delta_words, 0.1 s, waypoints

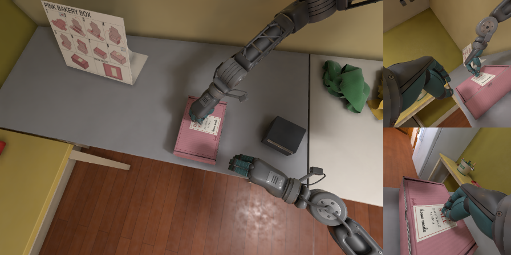R -20 661 249, -15 98 -10, -81 -18 -56, 0, tips 14 46 122, 22 52 126, 4 50 125, -12 51 121. L 99 563 67, -57 77 30, 67 64 -38, 20, tips 15 -29 124, 21 -64 125, 4 -64 125, -13 -65 121. Base. Camera 1545, -8 95 31, 100 9 0

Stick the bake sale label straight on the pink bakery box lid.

R right 17 down 8 near 7 cw 3t502512496i498489496m500497498r500500500 L right 1 down 1 tipaway 0 open 1t500501500i500500500r500500500 B500500500
